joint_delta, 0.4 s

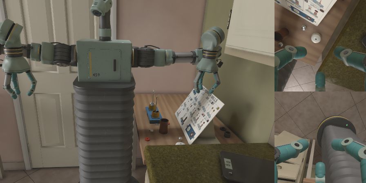R joints 119 74 -95 137 -111 125 39, 299 -328 325, 0 0 -100, -95 31 0, 43, tips 0 -30 147, 26 14 146, -26 15 146. L joints 97 97 -69 126 -133 148 27, 253 469 330, -1 -2 -100, 58 82 -2, 51, tips 0 34 147, 29 -17 147, -29 -17 147. Torso joints 436. Base. Camera 1083 53 605, -94 11 -33, 11 99 4

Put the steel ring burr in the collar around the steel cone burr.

R499500499501498499502501t500500500i501500500m499500500 L364554588422495481183500t500500500i500499500m500500500 T501 B500500500
